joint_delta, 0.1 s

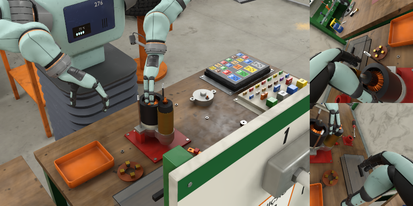R joints 121 89 -112 123 112 -45 25, 446 -218 252, 0 0 -100, 76 65 0, 74, tips 12 -4 105, 18 82 106, 3 82 105. L joints 118 48 -109 122 73 -42 84, 418 -1 177, 0 0 -100, -71 70 0, 81, tips 13 10 103, 18 -89 104, 3 -90 105. Torso joints 280. Base. Camera 1133 -520 795, -64 48 -60, 62 79 -3

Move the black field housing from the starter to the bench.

R500500500500500500500501i500500500m500500500 L483497501500478495513500t500500500i500500500m500500500 B500500500
